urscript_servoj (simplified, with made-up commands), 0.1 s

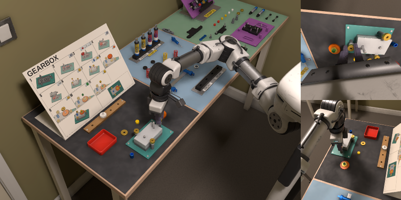R joints 17 98 -77 112 102 -99 -113, 583 282 65, 0 0 -100, -50 87 0, 18. Torso joints 513. Camera -7 815 952, 55 -45 -70, -64 -77 0
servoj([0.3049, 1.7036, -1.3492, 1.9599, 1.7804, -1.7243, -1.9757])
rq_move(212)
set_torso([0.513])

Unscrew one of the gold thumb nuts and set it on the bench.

servoj([0.2967, 1.6699, -1.3265, 1.9614, 1.7575, -1.7582, -2.4558])
rq_move(235)
